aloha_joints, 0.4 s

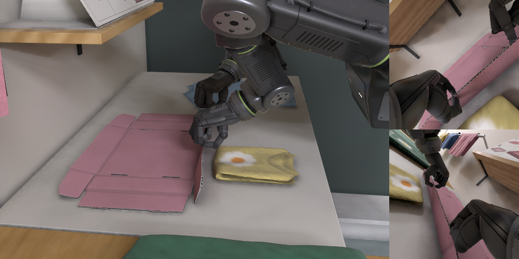R joints 82 67 -100 132 44 -28 39, 441 -107 55, 21 25 -94, 61 72 33, 0, tips 18 37 68, 15 40 104, 5 37 62, -8 34 56, -19 32 51. L joints 113 18 -132 136 34 -81 133, 435 55 43, 26 0 -97, -97 0 -26, 0, tips 15 -30 91, 16 -41 91, 5 -38 53, -9 -35 47, -18 -35 43. Torso joints 617. Base. Camera 326 925 429, 13 -92 -37, -99 -14 -1
[1.975, 0.318, -2.299, 2.370, 0.595, -1.414, 2.328, 0.00, 0.015, -0.030, 0.091, 0.016, -0.041, 0.091, 0.005, -0.038, 0.053, -0.009, -0.035, 0.047, -0.018, -0.035, 0.043, 1.436, 1.163, -1.751, 2.311, 0.763, -0.491, 0.675, 0.00, 0.018, 0.037, 0.068, 0.015, 0.040, 0.104, 0.005, 0.037, 0.062, -0.008, 0.034, 0.056, -0.019, 0.032, 0.051, 0.617, 0.000, 0.000, 0.000]

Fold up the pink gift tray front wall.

[1.975, 0.319, -2.299, 2.371, 0.596, -1.413, 2.327, 0.00, 0.015, -0.040, 0.086, 0.018, -0.032, 0.084, 0.005, -0.038, 0.053, -0.009, -0.035, 0.047, -0.018, -0.035, 0.042, 1.469, 1.154, -1.709, 2.323, 0.785, -0.564, 0.730, 0.00, 0.018, 0.037, 0.068, 0.014, 0.040, 0.105, 0.005, 0.037, 0.062, -0.009, 0.034, 0.056, -0.019, 0.032, 0.051, 0.617, 0.000, 0.000, 0.000]
